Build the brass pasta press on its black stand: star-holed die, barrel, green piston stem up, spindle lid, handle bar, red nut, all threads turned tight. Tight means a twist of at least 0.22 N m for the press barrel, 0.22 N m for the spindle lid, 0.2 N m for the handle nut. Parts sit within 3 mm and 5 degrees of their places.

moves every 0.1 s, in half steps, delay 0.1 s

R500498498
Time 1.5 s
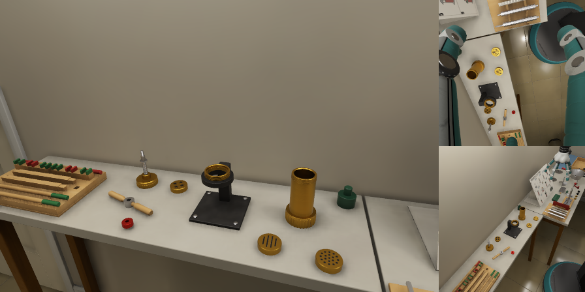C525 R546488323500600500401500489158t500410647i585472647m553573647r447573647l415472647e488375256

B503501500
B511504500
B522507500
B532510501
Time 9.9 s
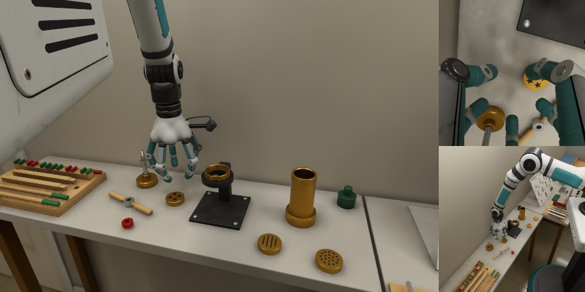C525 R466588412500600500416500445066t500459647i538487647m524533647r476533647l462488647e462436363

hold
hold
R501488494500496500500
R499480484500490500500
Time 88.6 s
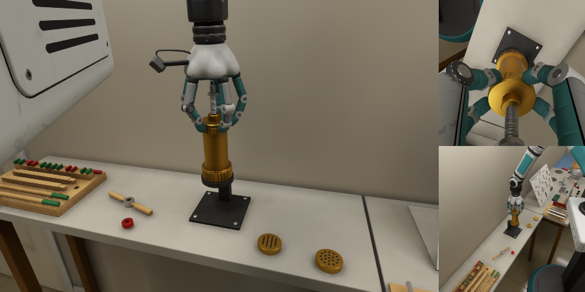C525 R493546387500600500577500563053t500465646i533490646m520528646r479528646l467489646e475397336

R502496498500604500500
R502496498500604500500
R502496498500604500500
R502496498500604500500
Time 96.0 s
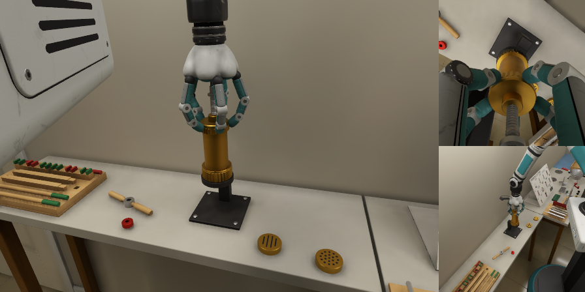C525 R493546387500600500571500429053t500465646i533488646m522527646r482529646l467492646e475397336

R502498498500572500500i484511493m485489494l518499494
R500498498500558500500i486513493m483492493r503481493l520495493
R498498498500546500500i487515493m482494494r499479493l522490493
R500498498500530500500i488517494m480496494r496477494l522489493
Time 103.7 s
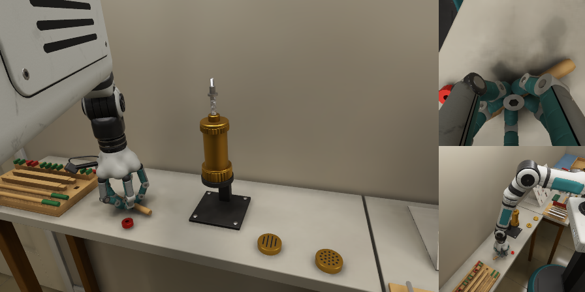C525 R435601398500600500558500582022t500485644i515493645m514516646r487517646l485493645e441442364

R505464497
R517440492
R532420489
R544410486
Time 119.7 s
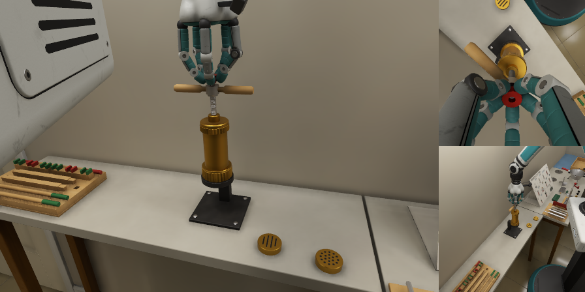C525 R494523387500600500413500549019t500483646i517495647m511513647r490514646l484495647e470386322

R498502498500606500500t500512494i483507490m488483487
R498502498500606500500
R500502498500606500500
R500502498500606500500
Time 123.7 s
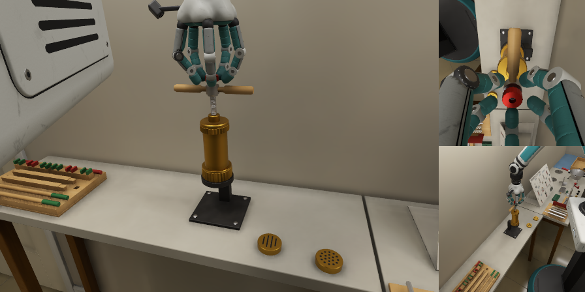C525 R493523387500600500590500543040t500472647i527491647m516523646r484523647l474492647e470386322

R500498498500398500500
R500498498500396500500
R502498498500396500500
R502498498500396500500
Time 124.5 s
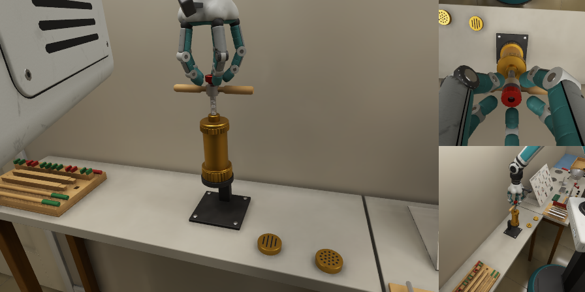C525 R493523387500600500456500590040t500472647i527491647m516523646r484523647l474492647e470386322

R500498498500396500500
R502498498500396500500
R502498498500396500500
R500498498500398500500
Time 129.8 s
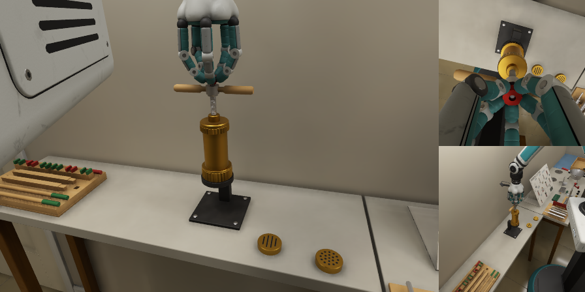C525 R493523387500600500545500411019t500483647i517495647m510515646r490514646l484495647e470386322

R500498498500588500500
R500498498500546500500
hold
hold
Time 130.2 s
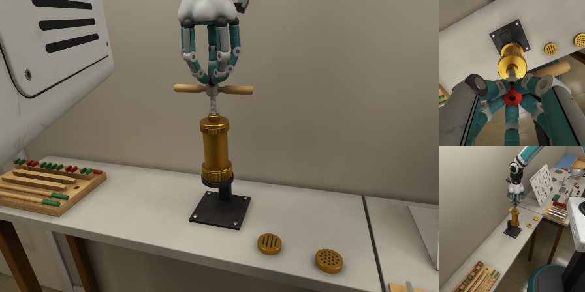C525 R493523387500600500487500401019t500483647i517494647m510514646r490514646l484495646e470386322

Rt500512493i485506491m493487492r508487491l516502491
R500498498500498500500t500505498i493502497m497494497r504494497l507501497
R500498498500492500500t500499500i500500501m500500501r500501500l499500500
R500498498500482500500i501500500m500501500
R500500498500452500500m500500499r500501499
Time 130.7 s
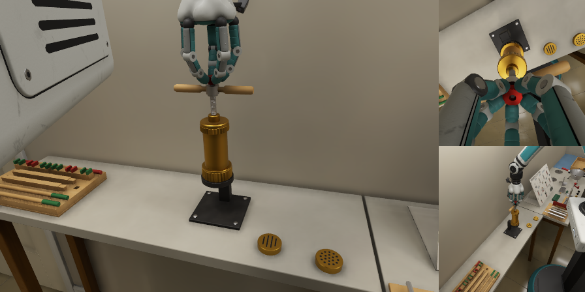C525 R493523387500600500489500401021t500482647i518494647m511516647r490514647l483495647e470386322

R500500498500422500500t500500499m501500499r500500499l499500500
R502498498500406500500t500498500i501499499m502500499r499502500l498499500
R501498496500400500500t500494500i505497499m504504499r496505500l494498500
R501498496500396502500t500491500i508497500m506507500r494508500l492497500
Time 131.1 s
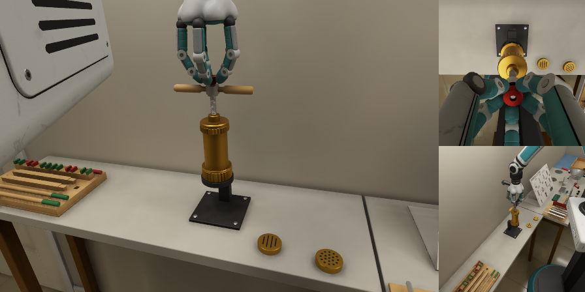C525 R493523387500600500531499405024t500481647i520494647m512517647r489516646l482494647e470386322

R500498498500396502500i506498500r496506500
R500498498500396500500m502503501
R502498498500396500500t500499500
R502498498500396500500
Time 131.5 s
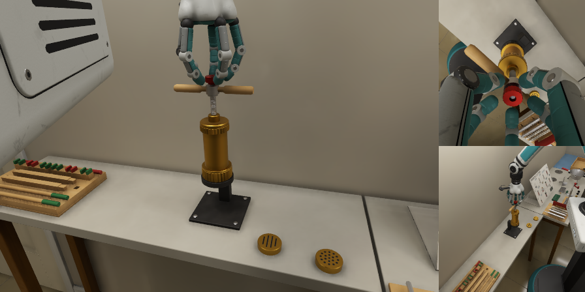C525 R493523387500600500594500465041t500472647i526492647m517523646r484523646l474492647e470386322

R502498498500396500500
R500500498500396500500
R500500498500398502500
R500498498500398502500
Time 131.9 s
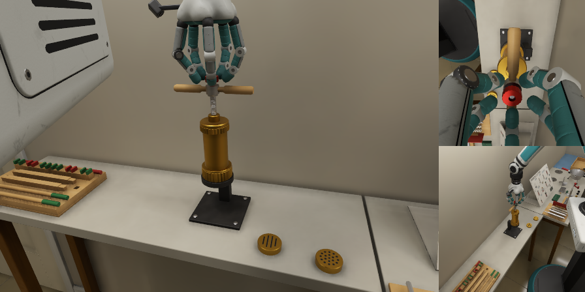C525 R493523387500600500590500543041t500472647i526491647m517523647r484523646l474491647e470386322

R502498498500396500500
R502498498500396500500
R500498498500396500500
R500498498500396500500
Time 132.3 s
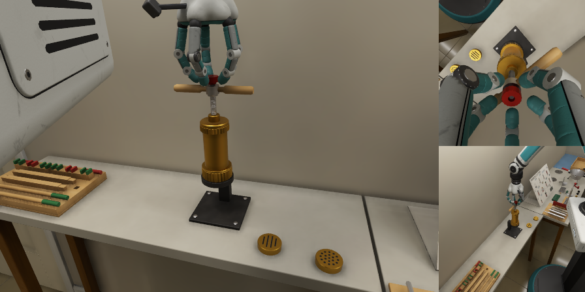C525 R493523387500600500533500594041t500472647i526491647m517523647r484523646l474491647e470386322

R500498498500396500500
R502498498500396500500
R502500498500396500500
R500500498500396500500
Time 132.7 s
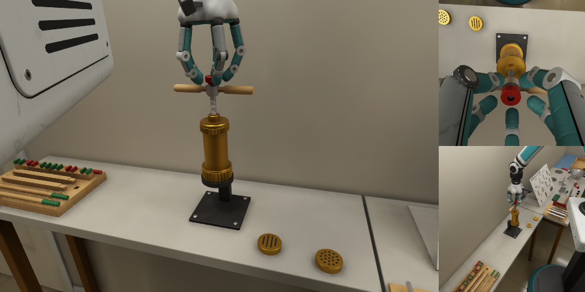C525 R493523387500600500465500594041t500472647i526491647m517523647r484523646l474491647e470386322

R500498498500396500500
R499498496500396500500
R501498496500398500500
R502498498500398500500
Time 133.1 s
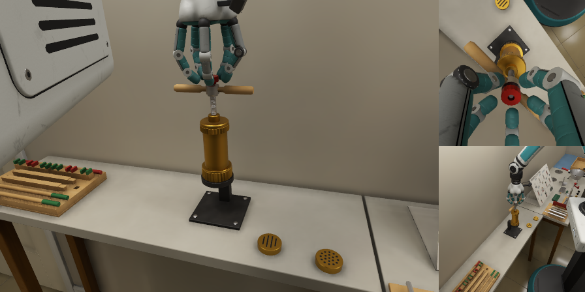C525 R493523387500600500405500530041t500472647i526491647m517523647r484523646l474491647e470386322

R500498498500396500500
R500498498500396500500
R502498498500396502500
R502498498500398502500
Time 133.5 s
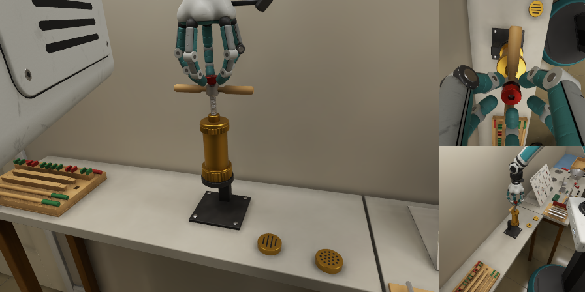C525 R493523387500600500411500454041t500472647i526491647m517523647r484523646l474491647e470386322

R500500498500428500500
R500500498502470500500
hold
R502498498500500500500
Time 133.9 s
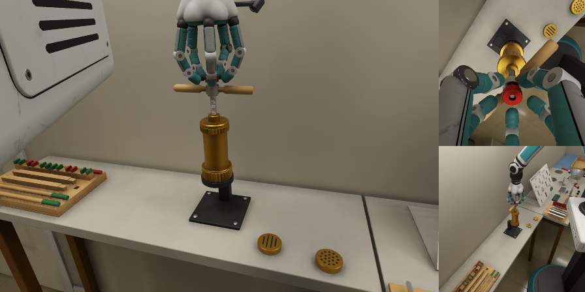C525 R493523387500600500447500415041t500472647i526491647m517523647r484523646l474491647e470386322

hold
R500498498t500501500m499499500r500499500l501500500
Rt500504500i496501500m497496500r502497500l505502500
Rt500508500i493502500m495493500r504494500l508503500
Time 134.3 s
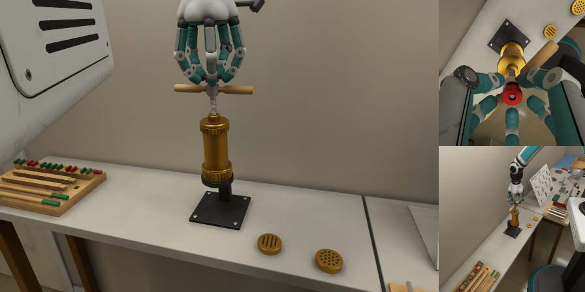C525 R493523387500600500447500415040t500472647i526491647m516523647r484523646l474492647e470386322

Rt500510500i490503500m494492500r506492500l510503500
Rt500510500i490503500m497495500r506491500l506502500
Rt500505500i495502500m496495500r503495500l506502500
Rt500502499i498501499m498498499r502497499l503501499
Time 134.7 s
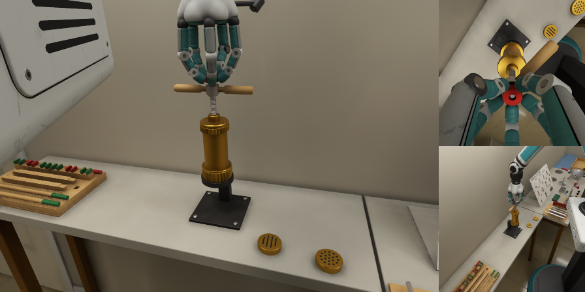C525 R493523387500600500447500415022t500481648i518494648m512516648r489515647l482494648e470386322

Rt500507496i491503495m494491495r505494495l510503495
Rt500512493i484505490m491486490r509488491l516505490
Rt500511494i485504492m492488492r507490493l514504492
R499498496500502500500i486504492
R499498496500532500500
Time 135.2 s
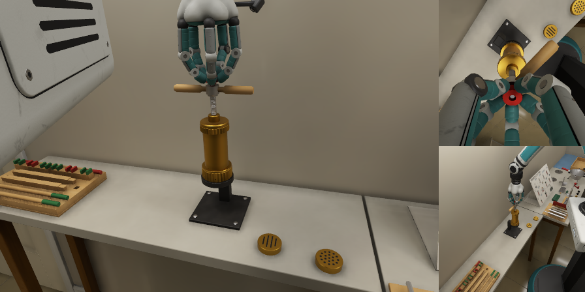C525 R493523387500600500447500415019t500482647i518494647m510515647r490514646l484495647e470386322

R500498498500574500500m493488492l514503492
R500498498500598500500t500512494i484506491m491486491r508489493l516503491
R499498496500604500500t500513493i483507489m490485490r509487491l518503489
R499498496500604500500t500514493i482507489r509486491l519503489
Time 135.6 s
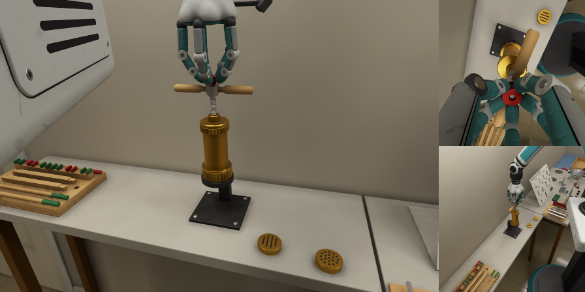C525 R493523387500600500414500449019t500482647i517493647m511514647r491514646l484496647e470386322

R499498496500604500500
R499498496500604500500t500514492m490485489
R499498496500604500500i482508489
R499498496500604500500
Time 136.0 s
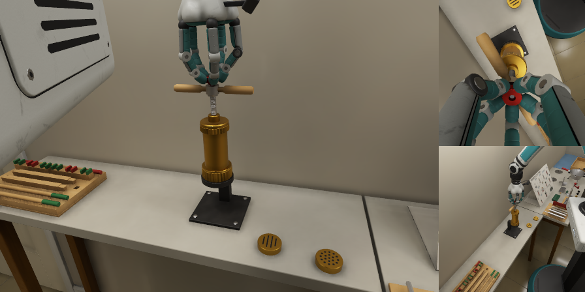C525 R493523387500600500403500526019t500482647i517494647m510514646r490514646l484495647e470386322

R499498496500604500500
R497498497500604500500
R497498497500604500500
R497498497500604502500m491484490l520502489
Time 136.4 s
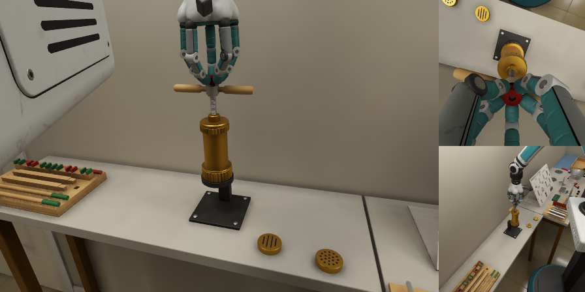C525 R494523387500600500451500587019t500482647i517494646m510515646r490514646l484495647e470386322

R497498497500604502500
R497498497500604500500
R497498497500604500500
R498498498500604500500
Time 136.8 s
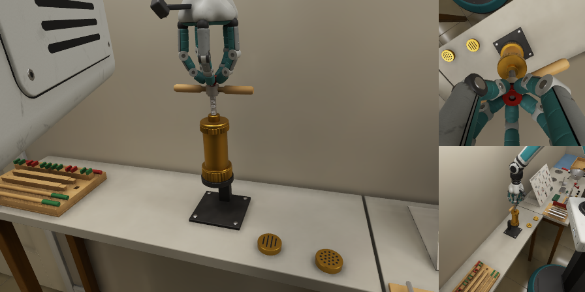C525 R494523387500600500528500596019t500483647i517494646m510515646r490514646l484495647e470386322

R498498498500604500500
R498498498500602500500
R498498498500602500500
R498498498502604500500
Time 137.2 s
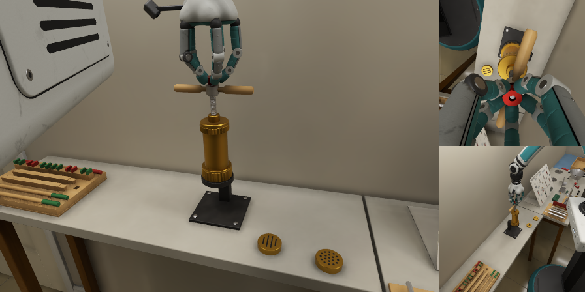C525 R494523387500600499588500547019t500483646i517494646m510515646r490514646l484495647e470386322

R498498498502604500500
R498498498500604500500
R500498498500604500500
R500498498502604500500t500513493r509486490l520501488
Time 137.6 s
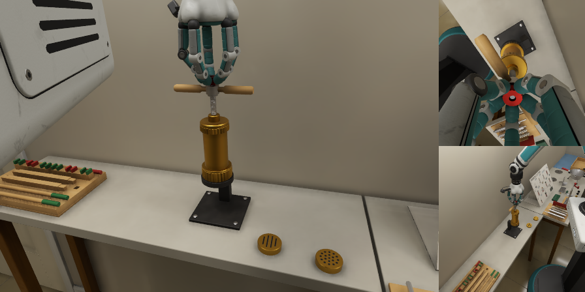C525 R493523387500600500595500470019t500483646i517494646m510515647r490514646l484495647e470386322

R500498498502604500500
R500498498500604500500
R500498498500604500500
R500498498500604500500
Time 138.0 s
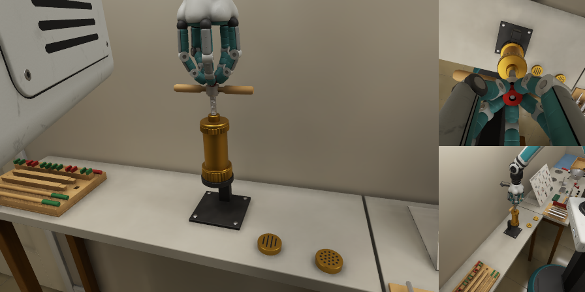C525 R493523387500600500545500411019t500482647i517494647m510515647r490514646l484495647e470386322

R500498498500588500500
R500498498500546500500
R500498498500514500500m492483489r509487491
Rt500510495i486506493m494487493r506491495l515501492
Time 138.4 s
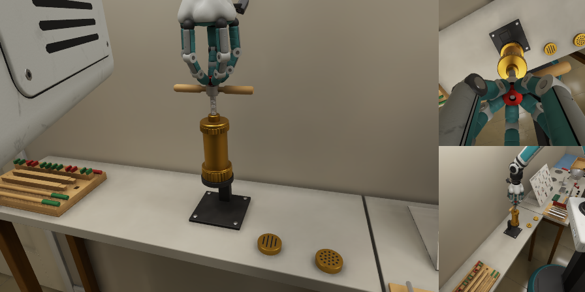C525 R493523387500600500487500401019t500482647i517494647m510515647r490513646l485495647e470386322

Ri487505493m495487493r505492495l514500492
R502498498500498500500t500506497i492503496m497492496r503495497l509500496
Rt500501499i498501499m499499499r501499499l502500499
R500498498500496500500t500500499i500500499m500501500r500500499l500500499
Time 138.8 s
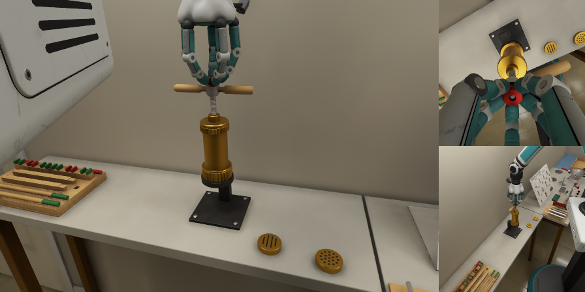C525 R493523387500600500486500401020t500482647i518494647m511515647r490514646l484495647e470386322

R500498498500490500500t500500499l500500499
R502498498500474500500t500499500i500500499r500500499l500500499
R502498498500442500500i501500500m501500500r500501500l499500500
R500498498500416500500t500496500i504499500m503503499r498503500l496499500
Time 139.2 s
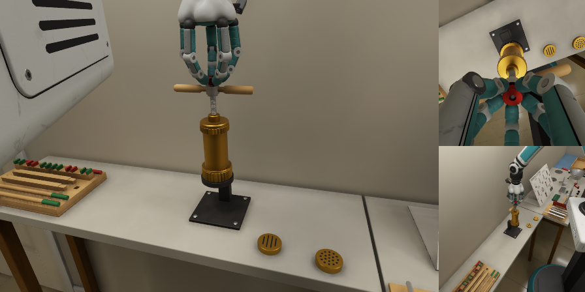C525 R493523387500600500497500400023t500480647i519494647m511517647r489515646l483494647e470386322

R500498498500404500500t500493500i508497500m505506499r495507500l491497500
R502498498500398502500t500493500r495507501l491497500
R502498498500396502500i504498500r496505501l494498500
R500498498500396500500
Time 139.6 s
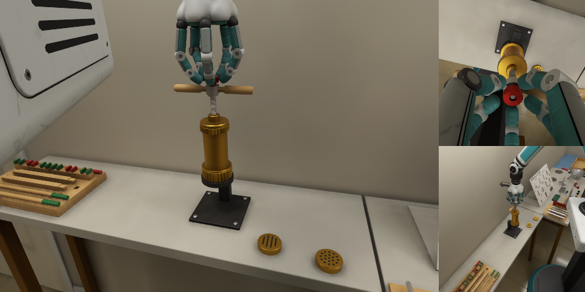C525 R493523387500600500554499416033t500475647i524492647m514520646r486519646l477493646e470386322

R500498498500396500500
R500500498500396500500
R502500498500396500500
R501498496500396502500
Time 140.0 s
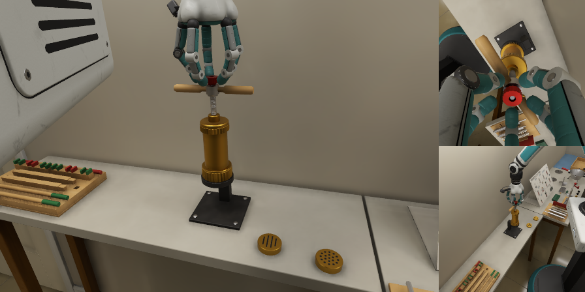C525 R493523387500600500598500480040t500472647i527491647m516522646r484522647l473491647e470386322

R501498496500398502500
R500498498500398500500
R500498498500396500500
R500498498500396500500
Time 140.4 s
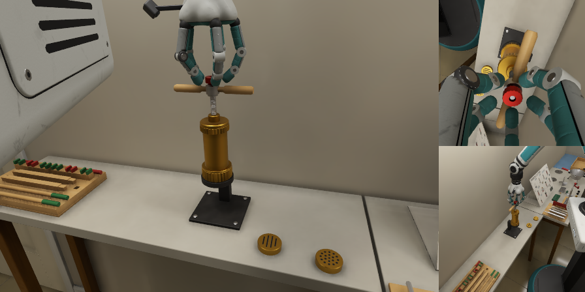C525 R493523387500600500577500564040t500472647i527491647m516522646r484522647l473491647e470386322

R502498498500396500500
R502500498500396500500
R500500498500396500500
R500498498500396500500
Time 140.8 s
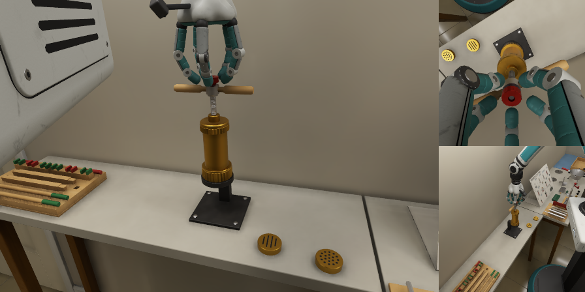C525 R493523387500600500508500600040t500472647i527491647m516522646r484522647l473491647e470386322

R500498498500396500500
R502498498500396500500
R502498498500396500500
R500498498500398500500
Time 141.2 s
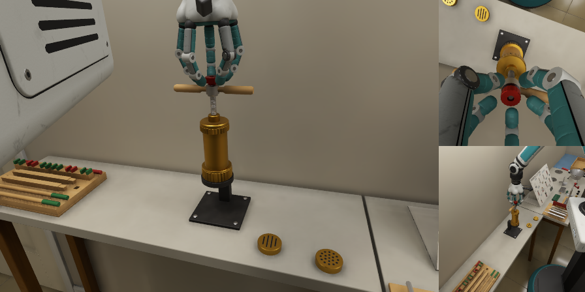C525 R493523387500600500434500575040t500472647i527491647m516522646r484522647l473491647e470386322

R500498498500398500500
R500498498500396500500
R502498498500396500500
R502498498500396500500
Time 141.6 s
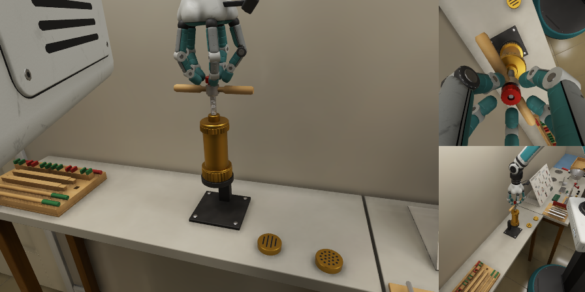C525 R493523387500600500400500506040t500472647i527491647m516522646r484522647l473491647e470386322

R502500498500396500500
R500500498500396500500
R500498498500404500500
R500498498500440502500
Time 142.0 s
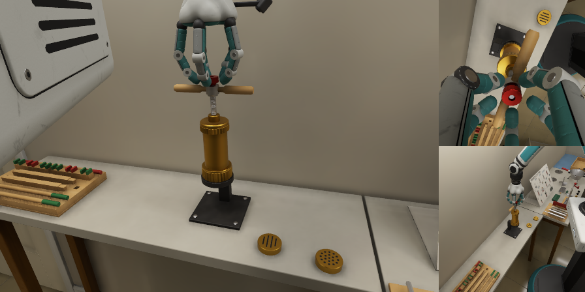C525 R493523387500600500426500432040t500472647i527491647m516522646r484522647l473491647e470386322

hold
R502498498500498500500
hold
hold
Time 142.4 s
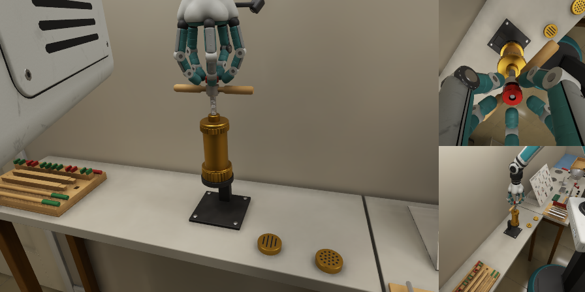C525 R493523387500600500447500415040t500472647i527491647m516522646r484522647l473491647e470386322

Rt500502500i498501500m499499500r501498500l501500500
Rt500506500i495502500m497496500r503496500l505502500
Rt500509500i492503500m495494500r505493500l508503500
Rt500511500i490503500m494492500r507491500l510503500
Rt500506500i495502500m494492500r504495500
